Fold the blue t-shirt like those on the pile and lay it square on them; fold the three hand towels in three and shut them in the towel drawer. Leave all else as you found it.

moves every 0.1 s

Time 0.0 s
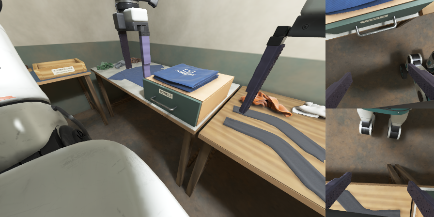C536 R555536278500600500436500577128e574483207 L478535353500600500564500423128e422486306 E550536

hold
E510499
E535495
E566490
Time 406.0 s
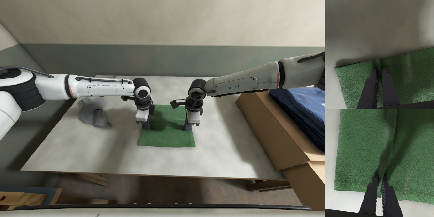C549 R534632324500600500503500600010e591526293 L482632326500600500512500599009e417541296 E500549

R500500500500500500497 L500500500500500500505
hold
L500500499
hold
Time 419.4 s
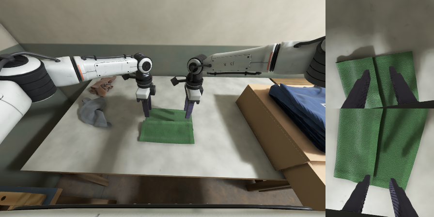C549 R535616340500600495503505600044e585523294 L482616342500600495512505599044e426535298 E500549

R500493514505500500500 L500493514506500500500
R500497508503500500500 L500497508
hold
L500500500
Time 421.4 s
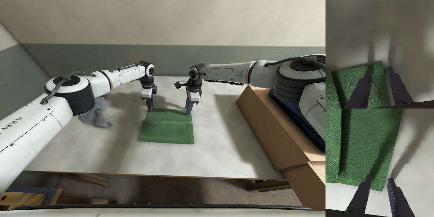C549 R541632355500600500503500600036e579536297 L483632361500600500512500599036e445548299 E500549

hold
hold
R500502500 L500502501
R500504500 L500504501
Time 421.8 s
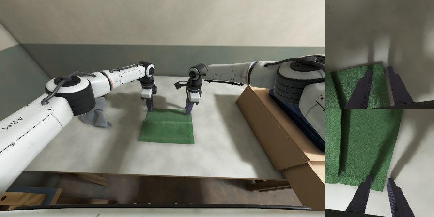C549 R541632355500600500503500600036e580536297 L483632362500600500512500599036e445548299 E500549

R500505500 L500505500
R500505500 L500505500e501499499
R500505500 L500505500
R500505500 L500504500
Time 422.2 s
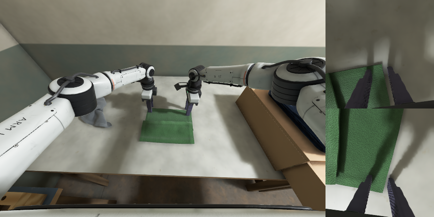C549 R541634355500600500503500600036e579537298 L483634362500600500512500599036e446549299 E500549

R500505500
hold
hold
R500505499500500500496 L500504499500500500496
R500505498500500500491 L500504498500500500491
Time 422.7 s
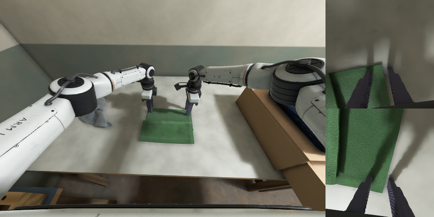C549 R541634355500600500503500600036e579538298 L483634362500600500512500599035e446549299 E500549

L500504497
R500505497500500500487 L500504497500500500488
R500505497 L500504498
R500505498500500500495 L500504498500500500494
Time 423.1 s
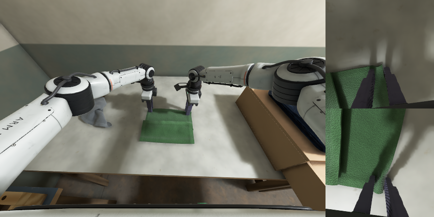C549 R541634355500600500503500600022e579537298 L483634361500600500512500599022e444548299 E500549

R500505497 L500504498
R500505498500500500495 L500504498500500500495
R500505497 L500504497
R501505497500500500497 L500504498499500500497
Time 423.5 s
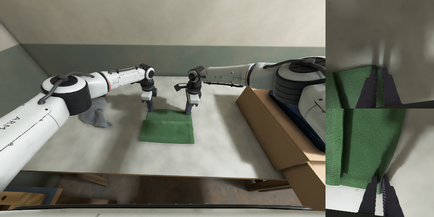C549 R540634354500600500503500600013e580537297 L483634360500600501512499599012e443548299 E500549

L500504497
R500505497500500500497 L500504497500500500497
L500504497
R501505497 L500504497
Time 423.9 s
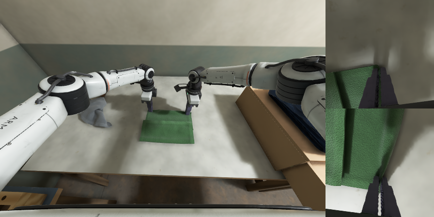C549 R540634353500600501503499600006e581536297 L483634359500600501512499599006e441548299 E500549

R501505496 L500504496
R501505495
R501505496499500500490
hold
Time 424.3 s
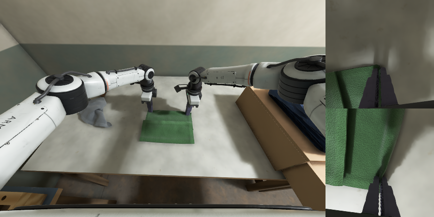C549 R540634352500600501503499600005e582536297 L483634359500600501512499599006e441547299 E500549

hold
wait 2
R501501499500500500500 L500500498
R501497500501500500500 L500497499501500500500
R501494503503500500500 L499493502502500500500
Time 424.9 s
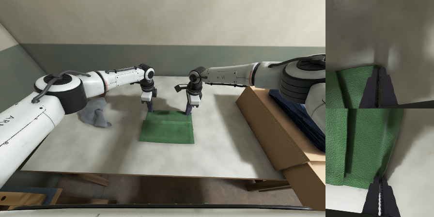C549 R541633352500600501503499600005e582535296 L483633358500600502512498599005e439547299 E500549

R500491506504500500500 L499490505504500500500
R500492509505500500500 L500492508506500500500
R500495513507500500500e500490499 L500496510507500500500
R500497516508500500500e498494501 L501498512507500500500
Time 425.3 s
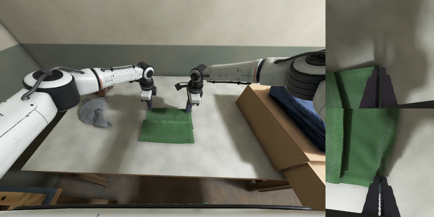C549 R541630356500600509503491600005e583531296 L483630361500600510512490599005e436544299 E500549

R500497518508500499500 L500498514507500500500
R501498519508500500500 L500498514507500500495
R501499518508500500500 L501498514507500499500
R501499517507500500500 L501498514508500499500
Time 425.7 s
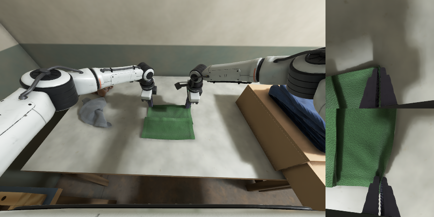C549 R541629364501598521503479598005e583531296 L483629367501598520512480597003e435544299 E500549

R500499516507500500500 L500499513507500500500e499495500
R500499516508500500500 L500499513507500500500
R501499516507500500500 L501499514507500499500
R500499513506500500500 L500500511506500500500
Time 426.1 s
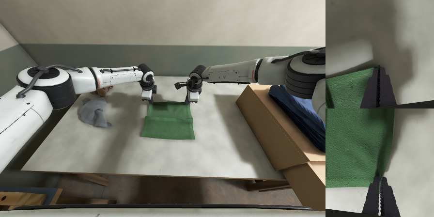C549 R541629371501595531503469595005e582532296 L483629373501595531512469594003e435543299 E500549

R500500509504500500500 L500500508504500500500
R500500505 L501500504
R500500502501500500500
hold
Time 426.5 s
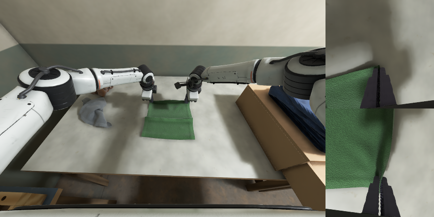C549 R541629373501594534503466594005e581532297 L483629376501594534512466593003e435543299 E500549

hold
R501496501 L500496501501500500500
R501492502501500500500 L500492502
R500487502502500500500 L500487503501500500500
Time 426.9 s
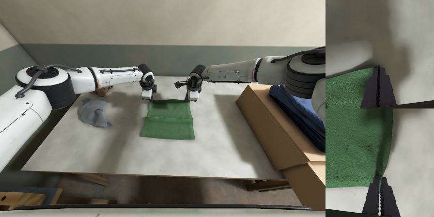C549 R541627374501594535503465594005e582531296 L483627376501594535512465593003e434542299 E500549

R500483503502500499500 L500483503502500500500
R500482502502500499500 L500482502502500500500
R500482501502500500500 L500483500502499500500
R500483498 L500483498502500500500
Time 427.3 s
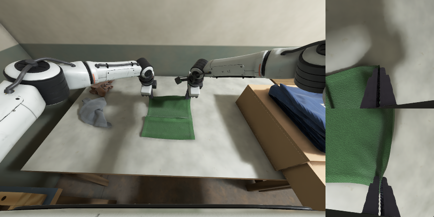C549 R541619375501593538503462593005e583526295 L484619377501593538512463592003e432538299 E500549

R500483496502500500500 L499482496502500500500
R500484494 L499483494
R500483493501500500500 L500483493501500500500e494486499
R500484492501500500500 L500484492501500500500
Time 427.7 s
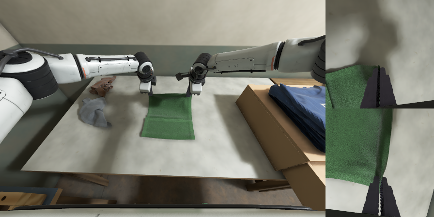C549 R541612372501592540503460592005e586521293 L484612374501592540512460591003e428533298 E500549

R500485491501500500500 L499485491501500500500
R499486491501500500500 L499487491501500500500
R499487490 L500487490
R500488488 L500487489
